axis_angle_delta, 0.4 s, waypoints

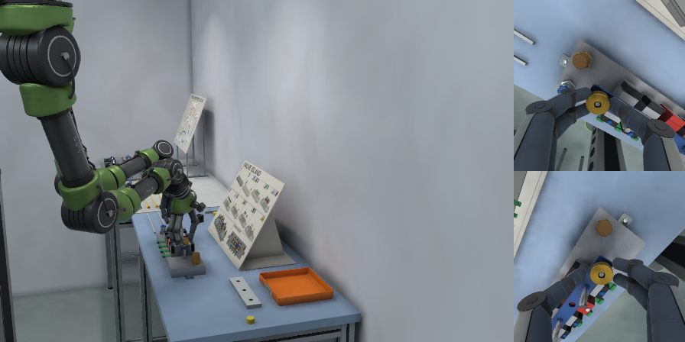R 432 188 896, 0 0 -100, -76 -65 0, 35, tips 0 -27 145, 12 25 147, -12 25 147. L 429 406 892, -1 3 -100, 46 -89 -3, 20, tips 0 19 144, 12 -19 146, -12 -18 146. Base. Camera 168 -1431 1453, 29 94 -21, 96 -29 0

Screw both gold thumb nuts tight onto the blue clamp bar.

right position: 0.1 -0.2 -0.1; rotation: 0.63 -0.78 0.03 0.1; gripper: 3.5; thumb: 0.0 0.0 0.1; index: 0.0 0.0 0.0; middle: 0.0 0.0 0.0
left position: 0.0 0.0 0.0; rotation: 0.57 0.73 0.37 0.2; gripper: 0.6; thumb: 0.0 -1.1 -0.3; index: 0.0 1.2 -0.4; middle: 0.0 0.9 -0.3
base: 0.0 0.1 0.0
